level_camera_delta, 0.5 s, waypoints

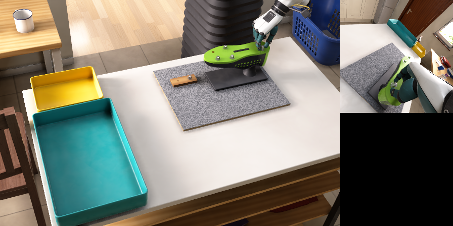R 396 1085 1446, 0 100 0, -85 0 -52, 8, tips 15 30 124, 16 62 125, 7 45 63, -10 41 57, -22 41 52. Base. Camera 2097, 3 71 70, 100 -4 0

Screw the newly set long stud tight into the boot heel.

R500500500500374500503t500498500i500503500m499499508r500499508l501499505
